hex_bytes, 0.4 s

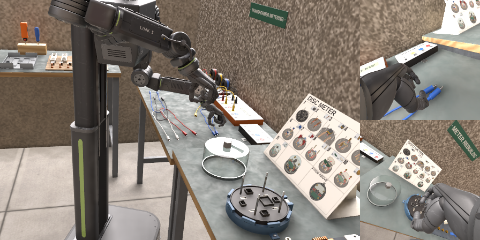R 101 380 994, 0 100 0, 100 0 1, 12, tips 14 22 91, 14 57 92, 5 37 62, -8 34 55, -18 33 50. L 238 701 1535, 0 89 -45, -100 0 -1, 9, tips 15 -24 90, 15 -55 91, 5 -37 61, -8 -34 54, -18 -33 49. Base. Camera 731, 3 40 91, 100 -8 0

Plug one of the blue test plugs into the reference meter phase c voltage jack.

800800800800800800DAA8008008008008008008008008008008008008008008008F681490C7455B6A1CE0B80180D80680280380C7FB80181E80180180C80380080F800800800
